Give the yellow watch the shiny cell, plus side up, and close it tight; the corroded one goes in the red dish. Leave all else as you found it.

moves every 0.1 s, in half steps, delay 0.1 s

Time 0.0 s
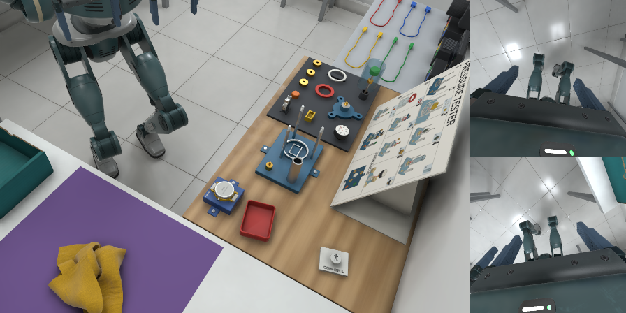C551 R428640452500600499418499443110e353599454 L470657497500600501417500444110e520614552

hold
B502500499
B509502496
B519503491
B528505487
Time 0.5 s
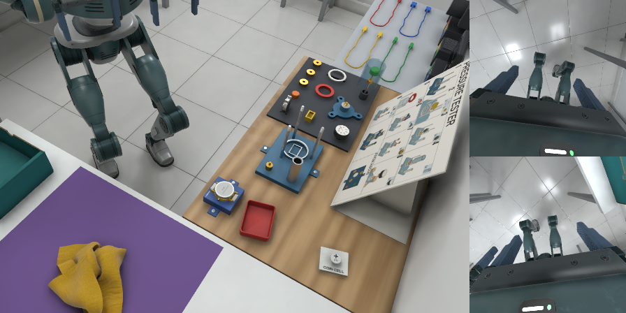C551 R429640450500600499417500444110e354599453 L471657495500600500417500444110e521614550

B537506483
B544508480
B551508476
B557509474
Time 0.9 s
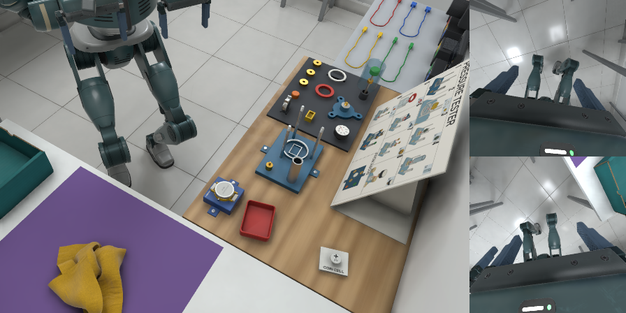C551 R435640436500600499414499448110e359599445 L479657479500600500414500449110e531614533

B562510471
B565510470
B567510469
B568510468
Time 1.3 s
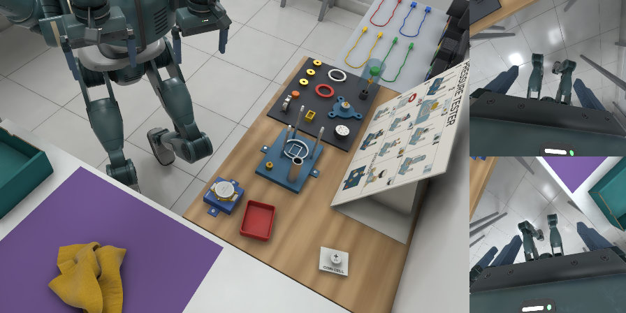C551 R443640414500600499410499456110e368599429 L491658452500600501410500457110e547614503

B568511468
B566511469
B564510470
B560509472
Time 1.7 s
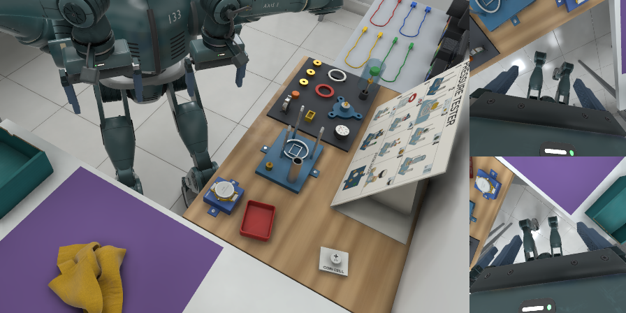C551 R450640388500600499406499465110e377599411 L501658422500600501406500466110e562614467

B555508475
B548508478
B541507481
B533506484
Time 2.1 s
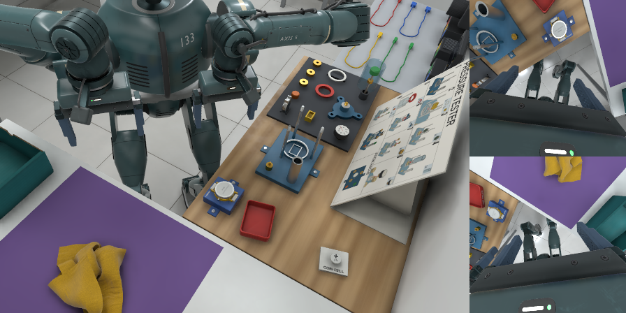C551 R453640368500600499404499472110e382599395 L507658397500600501404500473110e571614437

B525504488
B516503492
hold
hold
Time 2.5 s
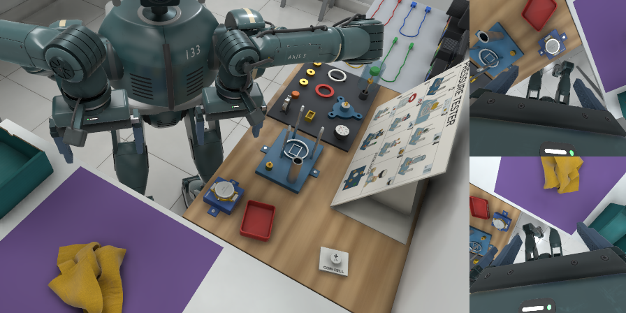C551 R454640360500600499403499475110e384599388 L509658387500600501403500476110e575614422

hold
hold
hold
hold
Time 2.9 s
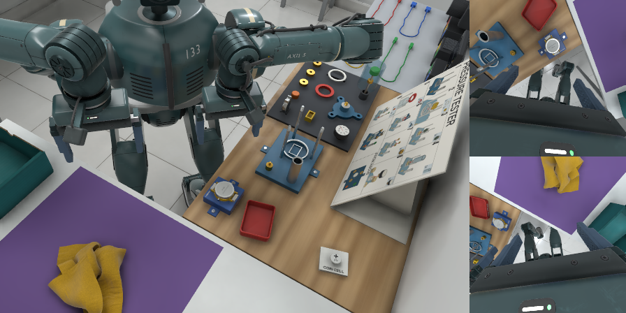C551 R454640360500600499403499475110e384599388 L509657388500600501403500476110e575614422

hold
R513506503500546500460 L518506490500500500460
R526514508500592500460e524474515 L538512479500500500460
R540520514500608500460e535466521 L558516468500500500460
R549522516500608500461e546464522 L569520462500500500460
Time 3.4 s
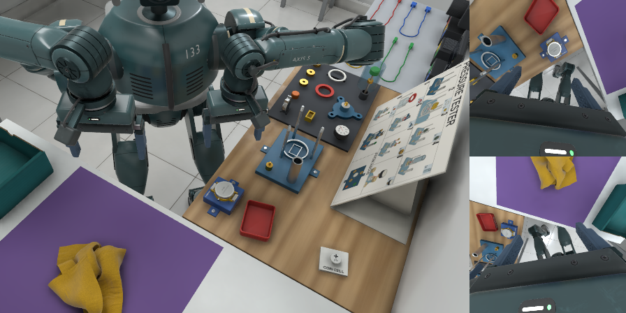C551 R457642361499600499400500508101e387596389 L513659385500600501403500476095e577616423

R557526516500610500500e552474511 L579524458500500500464
R563530516500610500500e556482502 L586524454
R566534518502610500500e556490495 L587526452
R568534520502612498500e559490499 L587526452
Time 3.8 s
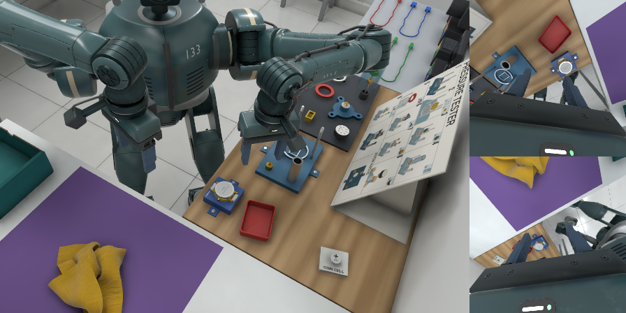C551 R469648364499600499437500578065e398590392 L529663377500600501403500476059e584623427

R568534520500610500500e561494498 L587526452
R568532521500610500500e567492505 L586524454
R568534521500610500500e567494507 L580524455
R566532520500610500500e571492517 L569520462
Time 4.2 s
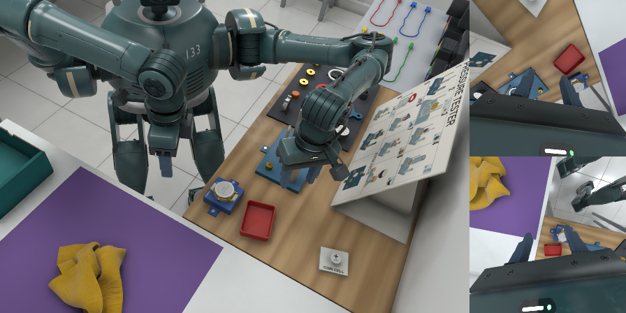C551 R481654368499600500504500600062e412589392 L546668368500600501403500476050e588629429

R566534520500610500500e571500513 L555516469
R568534520500610500500e573502516 L540512479
R566540520500610500500e571508513 L522506487
R559544517500610500500e563516506
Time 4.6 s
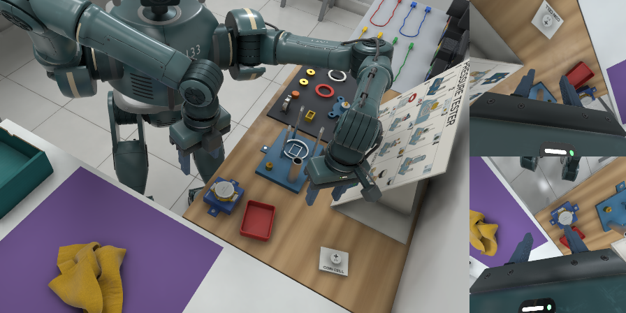C551 R498663374500600500582500557062e428588396 L561673360500600501403500476050e588631429

R548552514500610500500e549524491
R535558511500610500500e536530478
R520558508500610500500e523528476
R509552504500610500500e516522480
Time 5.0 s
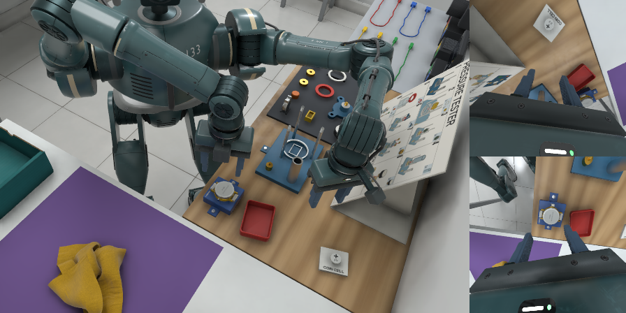C551 R509674377500600500598500478062e439593394 L562673359500600500403500476050e588631429

R504542501500610500500e512514489
R502532500500604500500e516502507
R500516500500566500500
R498504500500524500500
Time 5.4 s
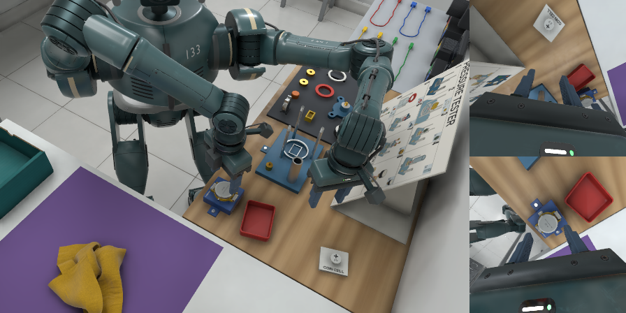C551 R510684378500600500552500415062e443596393 L562673359500600500403500476050e588631429

hold
hold
R504512499500500500496
R506524501e507516486
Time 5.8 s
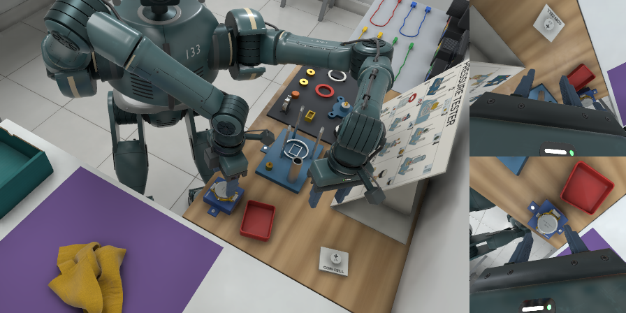C551 R510684378500600500543500410062e444596394 L562673359500600500403500476050e588631429

R504532501e503522477
R502530500e504518481
R500524500
R500520500
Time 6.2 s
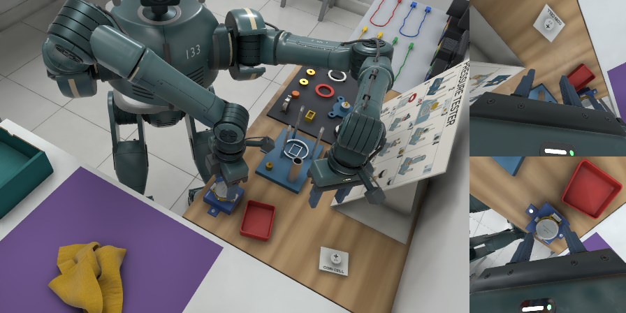C551 R511689378500600500543500410058e445599390 L562673359500600500403500476050e588631429

R500514500
R500510500
hold
hold
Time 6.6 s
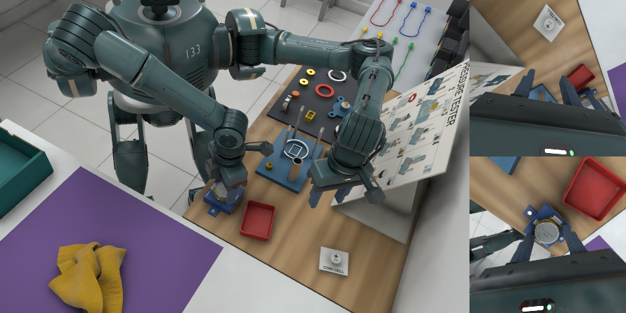C551 R511693378500600500543500410058e446601389 L562673359500600500403500476050e588631429

R500500500500500500479
hold
hold
hold
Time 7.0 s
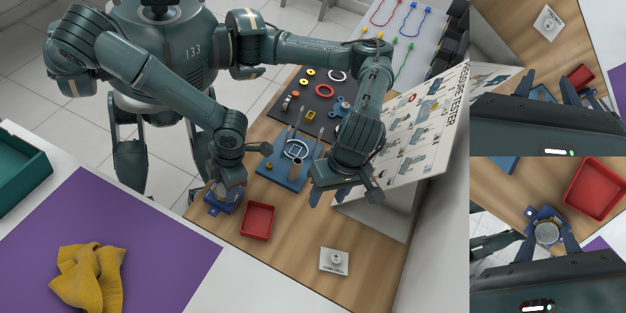C551 R511694378500600500543500410049e446601389 L562673359500600500403500476050e588631429

hold
hold
R500500500500454500500
R500500500500406500500
R500502500500388500500
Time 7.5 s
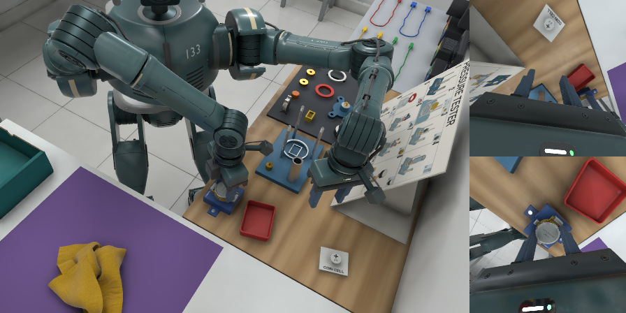C551 R511694378500600500546500411046e445601388 L562673359500600500403500476050e588631429

R500502500500388498500
R500502500500390498500
R500502500500390500500
R500502500500388500500
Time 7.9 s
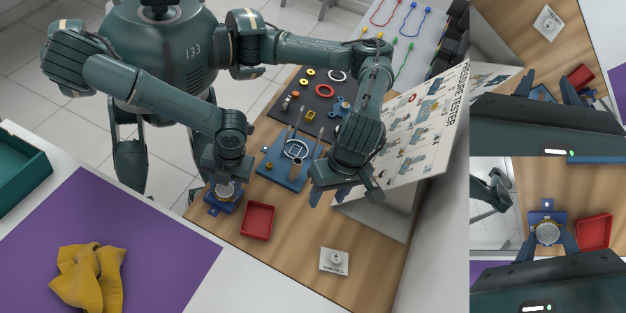C551 R511694378500600500599500483046e441608380 L562673359500600500403500476050e588631429

R500502500500388498500
R498502498500390498500
R498502498500390500500
R500502500500388500500e492528483
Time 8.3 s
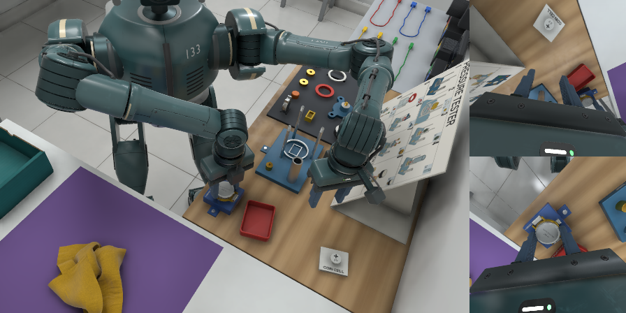C551 R511693378500600500579500561046e439614374 L562673359500600500403500476050e588631429

R500502498500388500500
R500502498500388500500
R498502498502388500500
R498502498502390500500e493522487
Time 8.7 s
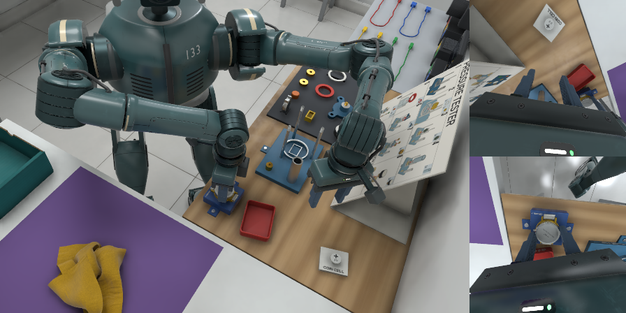C551 R511693378500600500508500600046e437621371 L562673359500600500403500476050e588632429

R500504498500390500500
R500504498500388500500
R499504496500388500500
R499504496500390500500
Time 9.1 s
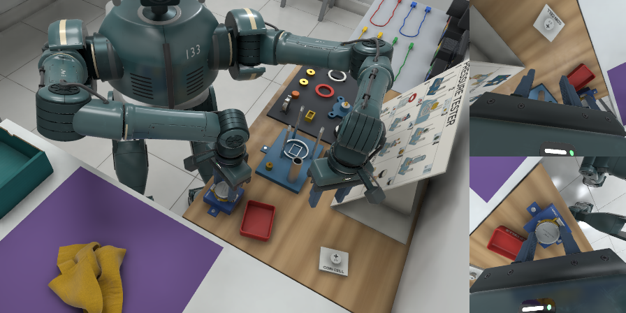C551 R511693378500600500432500573046e437626368 L562673359500600500403500476050e588631429

R499504496500390500500
R499504496500388500500e497514495
R499504496500388500500
R499504496500390500500
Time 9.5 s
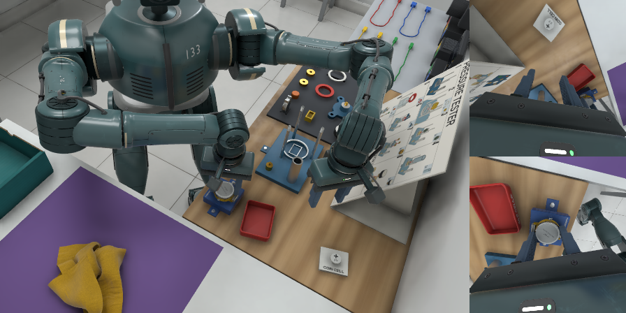C551 R511693378500600500400500499046e436630366 L562673359500600500403500476050e588631429

R499504496500390498500
R499504496500390498500
R499504496498396500510
R499504496498434500508
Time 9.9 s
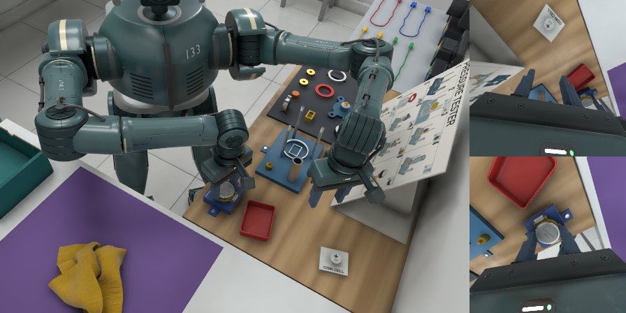C551 R511693378500600501426501433046e435635365 L562673359500600500403500476050e588631429

hold
hold
R500500502500500500500
hold
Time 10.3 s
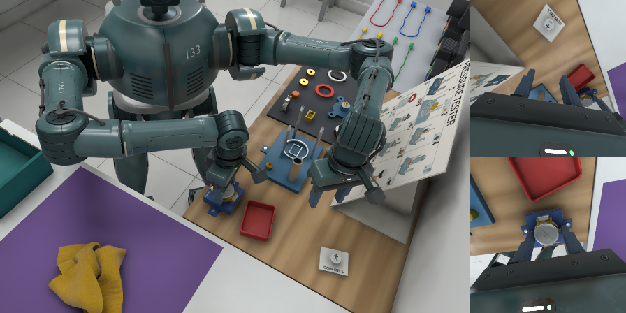C551 R511694378500600500457500409054e435636365 L562673359500600500403500476050e588631429

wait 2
R502498502500550500500
R502496502500598500500e501478506
R500496502500616500500
R500498500500618500500
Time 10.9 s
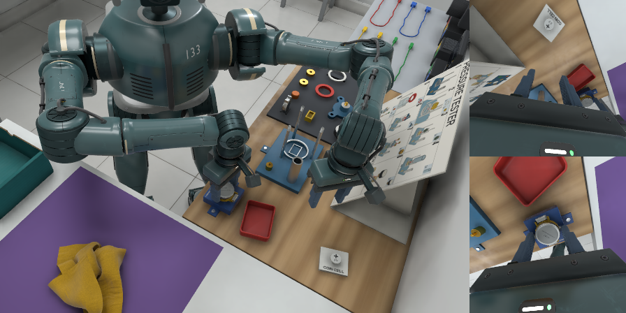C551 R511693378500600500429500430054e436634365 L562673359500600500403500476050e588631429

R500500500500618502500
R500500500500618500500
R500500502500618500500e504474509
R500500500500618500500
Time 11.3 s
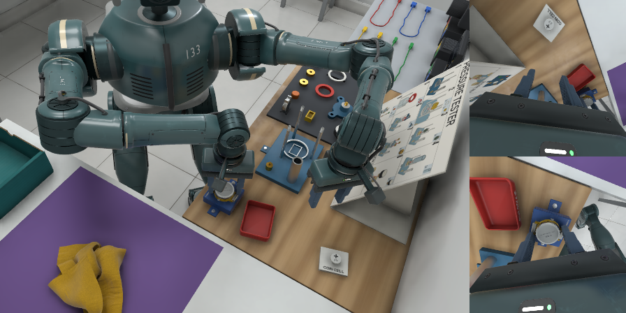C551 R511693378500600500401500510054e436630367 L562673359500600500403500476050e588631429

R502498500500618500500
R500500500502618500500
R500500500500618500500e503474512
R500500500500618500500
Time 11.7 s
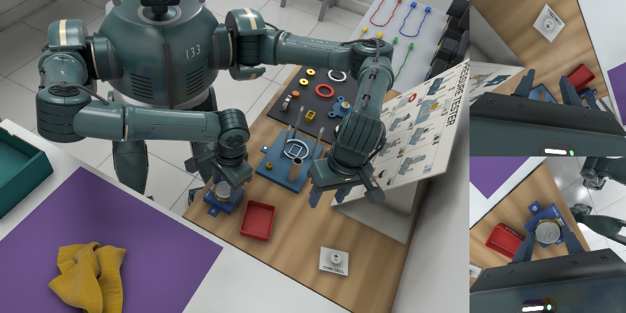C551 R511693378500600500444500583054e437625368 L562673359500600500403500476050e588631429

R500500500500618500500
R498500500500618502500e506470517
R500498500500618502500
R500498500500618500500
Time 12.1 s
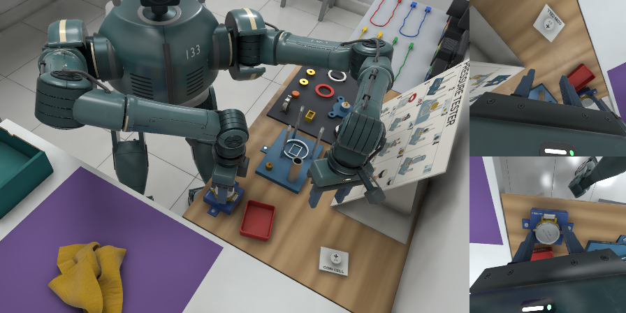C551 R511693378500600500529500596054e438619372 L562673359500600500403500476050e588631429

R500500500500620500500
R500500502500618500500e512466526
R500500502500618500500
R500500500500610502483
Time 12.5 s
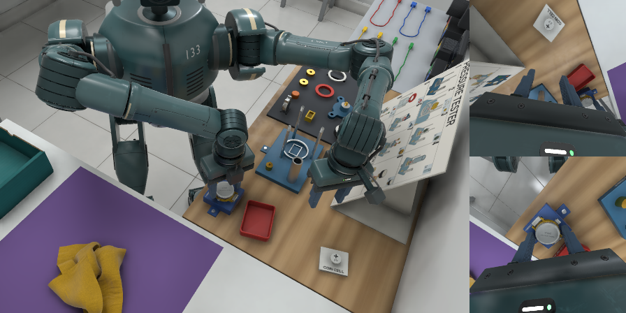C551 R511693378500600500592500538054e439612376 L562673359500600500403500476050e588631429

R500500500500570502500
hold
hold
R500500500500492500500
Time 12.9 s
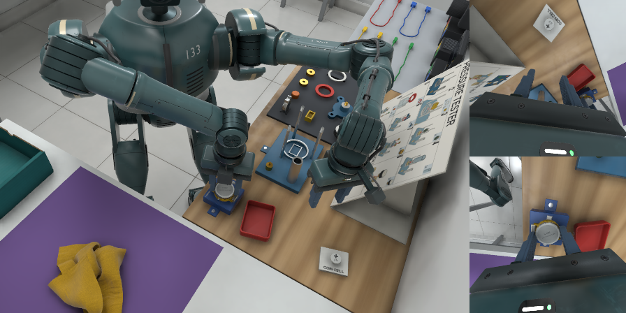C551 R511693378500600500599500486046e441608380 L562673359500600500403500476050e588631429

R500500500500452498500
R500500500500408498500
R500500500500386500500
R500500500500384500500
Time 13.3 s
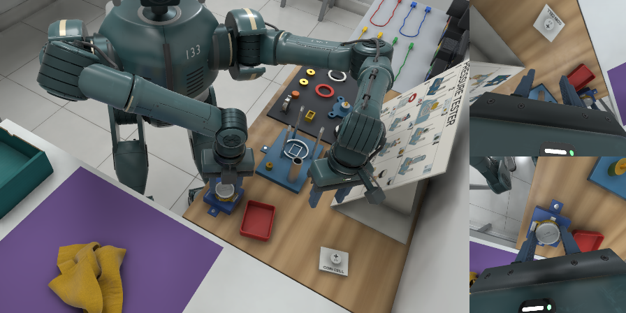C551 R511693378500600500598500521046e440611377 L562673359500600500403500476050e588631429

R500500500502384500500e491528479
R500500500502384498500
R502500500500384498500
R500502500500384498500
